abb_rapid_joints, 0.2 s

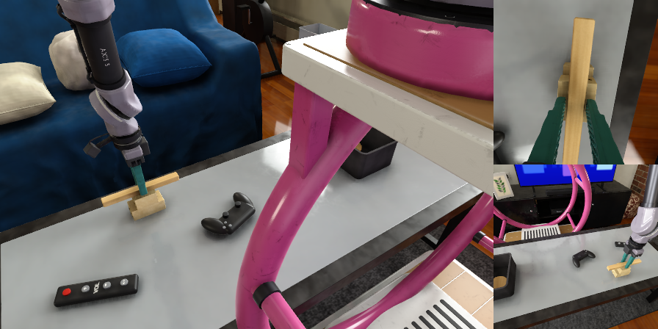R joints 63 96 -14 66 32 25 -103, 412 -657 87, 0 0 -100, 0 -100 0, 26. Camera 495 37 662, -39 -68 -62, -86 51 -1
MoveAbsJ [62.5,95.7,-13.5,66.4,31.6,25.5,-103.5], vmax, fine, tool0;
g_MoveTo 26.0;

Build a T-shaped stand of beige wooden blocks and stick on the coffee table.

MoveAbsJ [62.5,95.7,-13.6,66.3,31.5,25.6,-103.5], vmax, fine, tool0;
g_MoveTo 54.8;
